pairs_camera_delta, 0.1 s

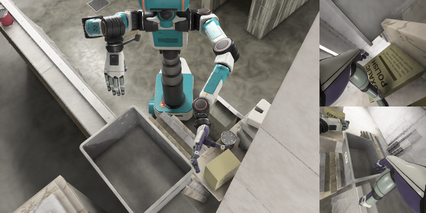R -147 -103 1205, 8 48 87, -7 88 -47, 93, tips 15 -10 122, 21 103 119, 4 105 123, -13 105 119, -28 101 98. L 207 204 1136, 62 66 -42, 78 -57 24, 93, tips 15 29 110, 21 -123 106, 4 -125 110, -13 -125 106, -30 -119 84. Camera 2361, -8 -48 -87

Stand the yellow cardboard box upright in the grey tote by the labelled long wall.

R: position x=+1 y=-2 z=+1 | L: position x=+11 y=+10 z=-5 rotation rx=+0.0 ry=-0.1 rz=+0.1 thumb thumb_x=+0 thumb_y=+0 thumb_z=+0 middle middle_x=+0 middle_y=+0 middle_z=+0 ring ring_x=+0 ring_y=-1 ring_z=+0 little little_x=+0 little_y=+0 little_z=+0
